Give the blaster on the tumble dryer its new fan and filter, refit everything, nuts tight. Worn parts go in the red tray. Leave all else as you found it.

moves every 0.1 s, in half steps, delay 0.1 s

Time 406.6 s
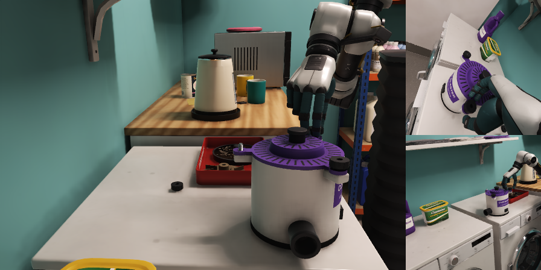C517 R552549415498600501462500407039t515520624i524573625m506574625r490540565l479539559e585541501

R504498500500394496500
R504498500500392496500
R502496498500388496500t500503500i500496500m501496500
R502494498498382498500t500505500i500495500m501495500
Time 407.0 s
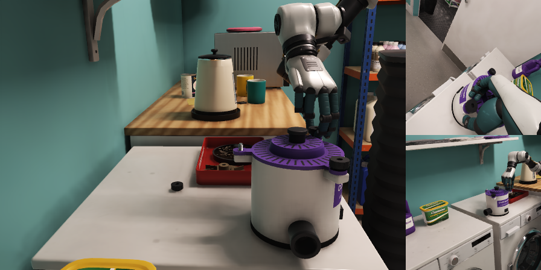C517 R552549416499600502533502406037t515521624i524573625m506573626r490540566l479539560e564528508

R500494498498380498500i500495500m500495500
R502494498498394498500t499504500i500495500m500494500
R502496496500416498500t499504500i500495500m500495500
R504496498500448498500i500495500m500494500
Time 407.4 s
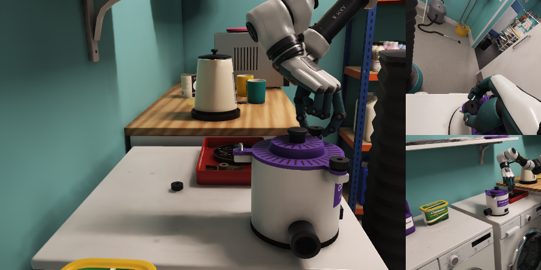C517 R552549415499600500586501449025t515526624i524566625m506565626r490540566l479539560e563525492

R502496500t500499500i500495500m500499500
Ri500494500
Rt500505499i499498499m500497499
Rt500510498i499496498m500494498r500500498l500501498
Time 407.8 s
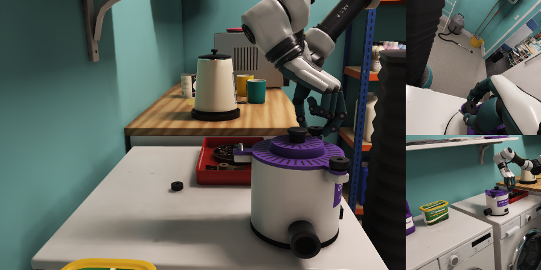C517 R552549415500600500591500458023t515525624i524563626m506564626r490540566l479539560e563525489

R502498502502508502500t500509498m500495498r500500497l500500497
R502496502502530502500t501509498i499495498r500500497l501500497
R502496502500560500500t501510498m499494498r500500497l501500497
R502496502500592500500r500500497
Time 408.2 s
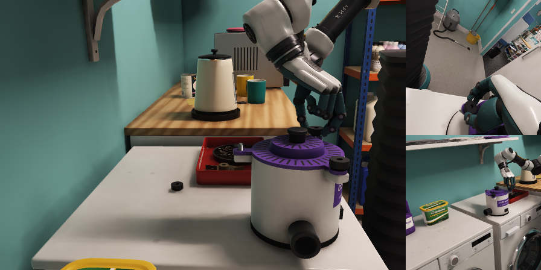C517 R552549415500600501581501442022t515527624i524563625m506564625r490540562l479539556e562525494

R502498502500612502500t501511498i499494499r500500497l500500498
R502498502498620502500t502512497i499493498m500492497r500500497l500500498
R504498500498620502500t502513497i499492498m500491497l500500498
R504498500498614500500r500501497l500501498
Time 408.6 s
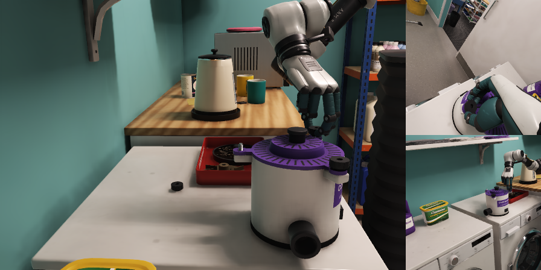C517 R552549415499600501520501402021t515528624i524563625m506564626r490540559l479539553e566529510

R504498500500610500500
R502498500500606502500l500501499
R504498500500606502500r499501499l500501499
R504498500500606502500
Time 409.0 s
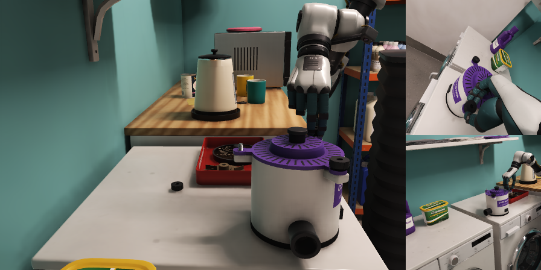C517 R552549415500600500452500412021t515527624i524563625m506563626r490541557l478541552e589543499

R504498500502608500500
R504498500502612500500r500502499l500501500
R504498500502616500500
R504498500502618502500
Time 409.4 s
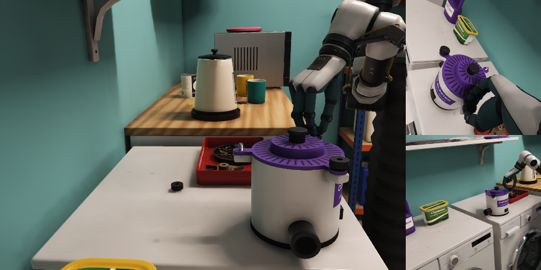C517 R552549415500600500406500466021t515528624i524563625m506563626r490543556l478542551e611545480

R504498500502600502500
R504496500502574502500t501509498i499495499m500494498
R504496500500544500500t500503499i500499499m500498499
R504498500500514500500t500499500i500501500m500501500
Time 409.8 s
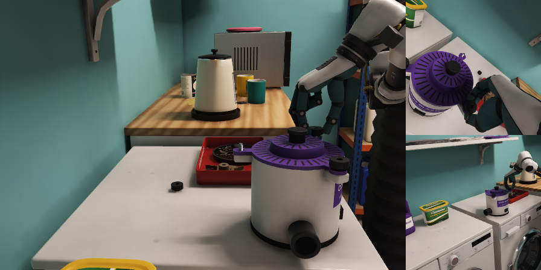C517 R552549415499600500402499518022t514527624i524563626m506564626r490543556l478542551e614541469

R504498500500478500500t500497500i500503500m500503500
R504498500502446500500t501495500i500507500m500506500r500500501
R504496502502414500500t501492500i499510500m500510499r500499502l500500503
R502496502500392500500t501496500i499507500m500507499r500498506l501498505
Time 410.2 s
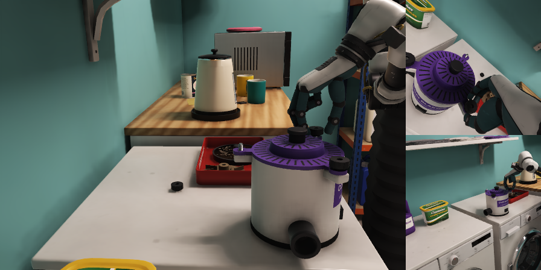C517 R552550415500600501401500489034t515522624i524570625m506571626r490543557l478542552e614543474

R502496502500384500500t500499500i500503500m500503500r500499503l501497504
R502496502500388500500r500498506l501498504
R502496500500392500500m500499500r500499505l501499503
R504496500500392498500l500500502
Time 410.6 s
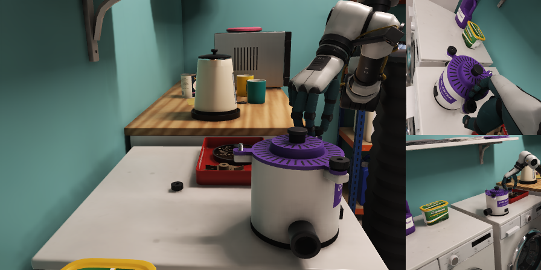C517 R552549416499600501434500425038t515520624i524573625m506574625r490540564l479539558e598545492

R504496498500394498500r500500502l500500502
R504496500500396498500
R504496500498396498500
R504498500500392496500
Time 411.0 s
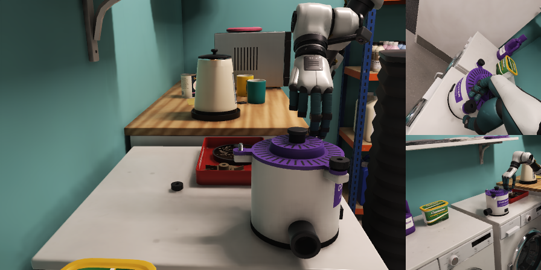C517 R552549416498600501498501400038t515520624i524573625m506573625r490540566l479539559e572534509

R502496498500386496500t500505500i500495500m500495500
R500496496500382498500
R500494496498378498500t500505500i500494500m500495500
R502494498498396498500t500504500i500494500m500495500
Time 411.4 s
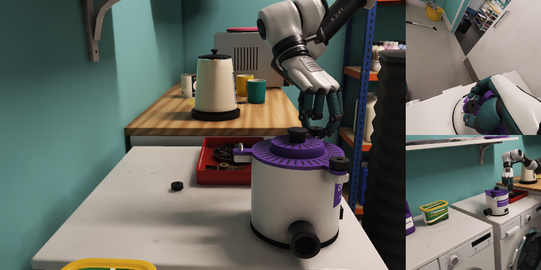C517 R552550416499600501568501427028t515525624i524568626m506568625r490540566l479539560e562526500

R502494498500418498500t500504500i500494500m500495500
R502496500500454500500t500499500i500494500m500495500
R502496500500480500500i500494500m500499500
Rt499507498i499498499m500499499
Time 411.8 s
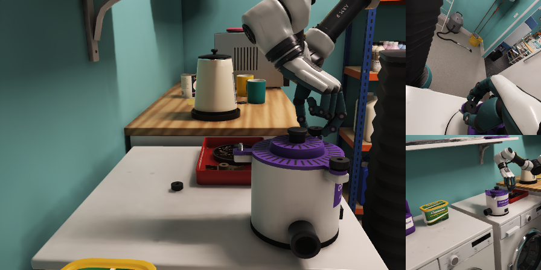C517 R552549415500600500591500458024t516525625i525563626m506564626r490540566l479539560e563525489

R502498502502500500500t500513497i498496498m500497498r500500498l500500498
Rm500496498r500500497l501500497
Rr500500497
Ri500494499r500500497l501501497
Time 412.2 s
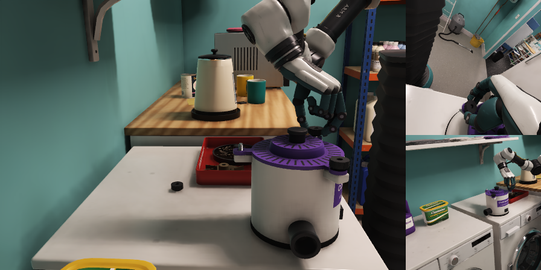C517 R552549415500600500591500458021t515527624i523564626m506564625r490540563l479539557e564525489

Rr500500497
Ri499494498r500500497l500500498
R504498502t501511498m500495499r500500497l500500498
Rl500500498
Rt501512497r500501497l500501498
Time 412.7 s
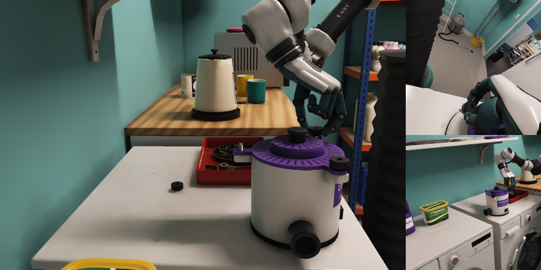C517 R552549415500600500591501458021t515527624i524563625m506563625r490540559l479540553e564525489

Rt501513496i499494498l500501498
Rt502515496i499493498m500495498
Rr499501499l500501499
R504498502500510500500
R504496502500532500500m499494498r500502499
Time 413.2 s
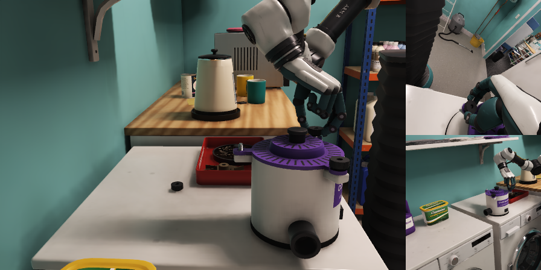C517 R552549415500600501590501456021t515528624i524563625m507564625r490542556l478541551e563525489

R502498502500562500500
R502498502500594502500
R502498502500614502500
R504498502498620502500
